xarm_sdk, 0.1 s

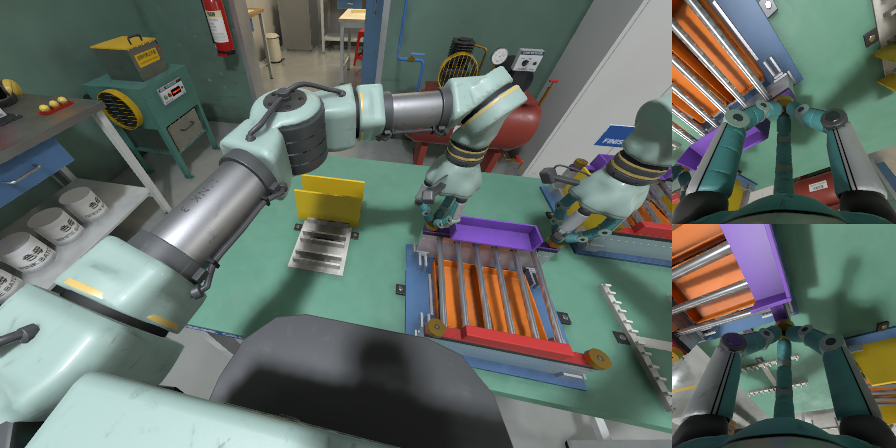R 501 -376 945, 0 0 -100, 67 -74 0, 7, tips 0 -12 146, 10 6 146, -10 6 147. L 500 -127 945, 0 0 -100, 8 100 0, 7, tips 0 12 147, 10 -6 147, -10 -6 147. Base. Camera 103 12 1335, 65 13 -75, 19 -98 0
right.set_servo_cartesian([501.3, -376.0, 944.6, 179.8, 0.1, 41.8])
right.set_gripper_position(42)
right.move_thumb(0.0, -11.8, 146.5)
right.move_index(9.5, 6.0, 146.2)
right.move_middle(-9.7, 6.0, 147.0)
left.set_servo_cartesian([500.3, -127.1, 945.0, 179.8, -0.1, 175.4])
left.set_gripper_position(43)
left.move_thumb(0.0, 11.9, 146.7)
left.move_index(9.7, -5.5, 146.6)
left.move_middle(-10.0, -5.9, 146.5)
base.move(0.0, 0.0, 0.0)

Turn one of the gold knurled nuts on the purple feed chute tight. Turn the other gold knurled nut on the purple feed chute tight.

right.set_servo_cartesian([501.2, -376.3, 935.4, 179.9, 0.1, 39.0])
right.set_gripper_position(44)
right.move_thumb(0.0, -12.0, 146.6)
right.move_index(9.6, 6.1, 146.2)
right.move_middle(-10.0, 6.1, 146.6)
left.set_servo_cartesian([500.5, -127.4, 935.7, 179.8, -0.1, 172.6])
left.move_thumb(0.0, 12.2, 147.1)
left.move_index(10.0, -5.2, 146.7)
left.move_middle(-9.9, -6.3, 146.9)
base.move(-0.1, 0.0, 0.0)
